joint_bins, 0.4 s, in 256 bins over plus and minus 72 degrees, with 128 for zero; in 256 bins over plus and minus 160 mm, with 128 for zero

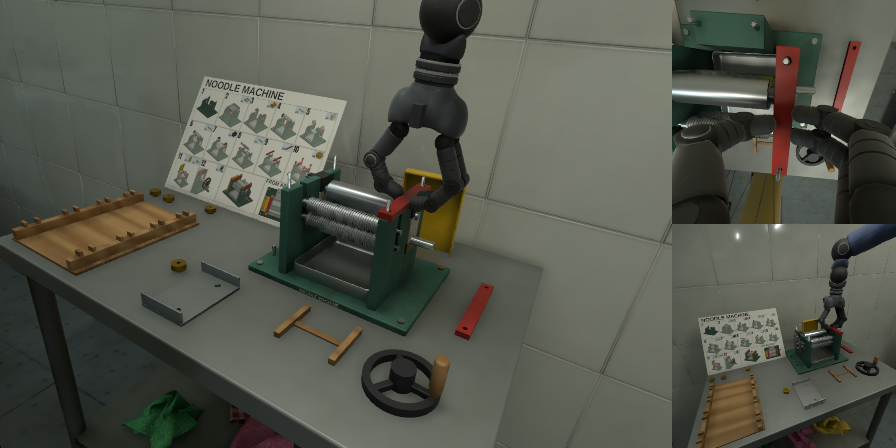R joints 87 71 -111 97 -65 -2 -126, 658 -596 967, 2 5 -100, -48 -88 -5, 15, tips 0 -21 158, 15 18 159, -15 17 159. Torso joints 916. Camera 60 -482 1193, 91 -1 -42, 3 -100 8

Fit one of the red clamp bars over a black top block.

128 128 128 128 128 128 128 40 128 113 134 128 141 132 128 141 133 128
